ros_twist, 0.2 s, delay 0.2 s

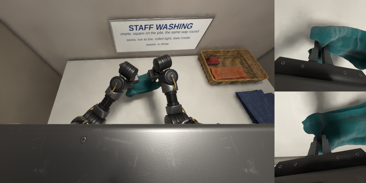R 529 -117 199, 18 5 -98, -28 96 0, 12. L 479 53 199, 18 5 -98, 28 -96 0, 12. Base. Head 0 63. Camera 122 0 817, 45 0 -89, 0 -100 0

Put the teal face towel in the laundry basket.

right_twist: {linear: {x: 0.000, y: 0.000, z: 0.000}, angular: {x: 0.00, y: 0.00, z: 0.00}}
right_gripper: {position: 0.008}
left_twist: {linear: {x: -0.002, y: 0.000, z: 0.001}, angular: {x: 0.00, y: 0.00, z: 0.00}}
left_gripper: {position: 0.008}
cmd_vel: {linear: {x: -0.226, y: 0.000}, angular: {z: 0.00}}
head: {pan: 0.00, tilt: 0.00}
